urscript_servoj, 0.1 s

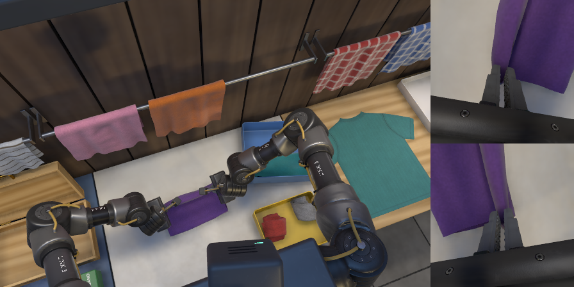R joints 72 19 -125 103 -34 -41 64, 449 -100 76, 32 20 -93, 94 8 34, 8. L joints 65 22 -116 105 -42 -48 71, 435 111 70, 35 -15 -93, -94 -8 -34, 8. Torso joints 880. Camera 110 24 1284, 39 -14 -91, -33 -94 0
servoj([1.2523, 0.3317, -2.1775, 1.8010, -0.5947, -0.7158, 1.1101]) # right
rq_move(237) # right
servoj([1.1392, 0.3821, -2.0318, 1.8243, -0.7352, -0.8415, 1.2452]) # left
rq_move(237) # left
set_torso([0.880])

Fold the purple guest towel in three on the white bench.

servoj([1.1808, 0.3634, -2.1777, 1.8384, -0.5060, -0.8502, 1.0162]) # right
rq_move(243) # right
servoj([1.1083, 0.3684, -2.0882, 1.8506, -0.6519, -0.9625, 1.2197]) # left
rq_move(243) # left
